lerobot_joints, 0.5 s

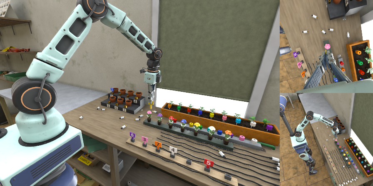R joints 17 34 -7 91 12 54 -120, 543 -179 192, 6 7 -100, 100 1 6, 2. Torso joints 442. Base. Camera -149 -494 516, 82 46 -35, 49 -87 -1
{"j1.pos": 16.5, "j2.pos": 34.3, "j3.pos": -7.4, "j4.pos": 91.3, "j5.pos": 11.5, "j6.pos": 53.8, "j7.pos": -119.9, "grip.pos": 1, "t1.pos": 441.8, "forward.pos": 0.0, "left.pos": 0.0, "turn_left.pos": 0.0}

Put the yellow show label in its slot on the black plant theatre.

{"j1.pos": 6.5, "j2.pos": 36.3, "j3.pos": -5.6, "j4.pos": 87.4, "j5.pos": 10.4, "j6.pos": 53.9, "j7.pos": -107.5, "grip.pos": 0, "t1.pos": 441.7, "forward.pos": 0.0, "left.pos": 0.1, "turn_left.pos": 0.0}
